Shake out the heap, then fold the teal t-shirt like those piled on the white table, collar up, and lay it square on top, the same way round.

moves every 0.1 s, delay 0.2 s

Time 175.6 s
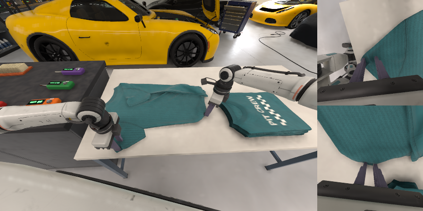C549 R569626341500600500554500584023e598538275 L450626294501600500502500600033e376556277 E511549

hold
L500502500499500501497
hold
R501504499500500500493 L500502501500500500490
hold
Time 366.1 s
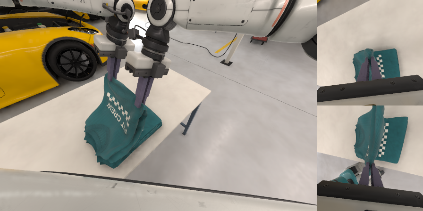C552 R478575306470592475567539563008e565510290 L441576344459591497566532568008e418497293 E506552

R490500498500498500500 L486499495500498500500 B500500489
R492500498500498500500 L489500495499498500500 B500500491
R493500498500498501500 L490500495499498500500 B500500492
R494500499500498501500 L491500496500498501500 B500500494
R495500499 L493500497 B500500496
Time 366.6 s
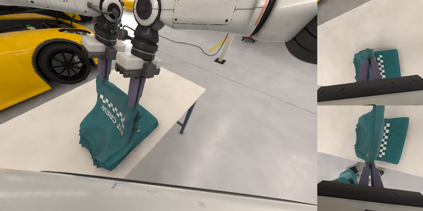C552 R472575305471592473563539567008e560510290 L434575341460591494562532571008e411496291 E506552

R496500498500499500500 L495500497500499500500
R496499499500499500500 L496500498
L496500498500499500500
R498500500
hold
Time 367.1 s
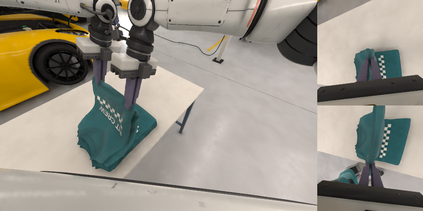C552 R470575304472592472561539568008e557511291 L431575339460591494561532573008e408496289 E506552

L500499500
hold
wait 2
R501502501 L501502501
R502505502 L502505502e500508505
R504509504 L503510504e500513508
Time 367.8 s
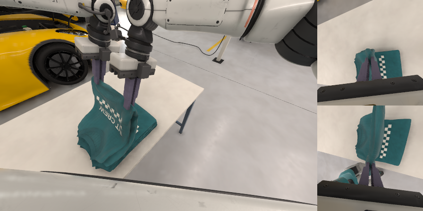C552 R470575304472592472562540568008e557511291 L430575339460591493560532573008e408496289 E506552

R505512506499500500500 L504513505e503512508
R506515507 L506515506500500501500
R507516507 L506516507
R507516507500500500500 L506516507499500501500
R506516506 L506516507
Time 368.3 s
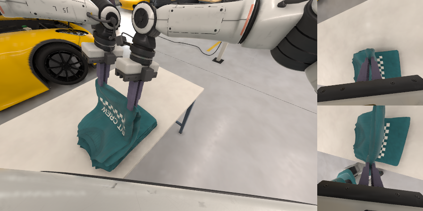C552 R472582307472592472561540568008e558515292 L433581341459591493560532573008e411502293 E506552

R506517507499499500500 L506517507
R506517507 L506517507
R506517506 L506517506500500501500
R506517506499500501500e502506501 L505517506
R505517506e501508501 L505516506499500501500e509515508
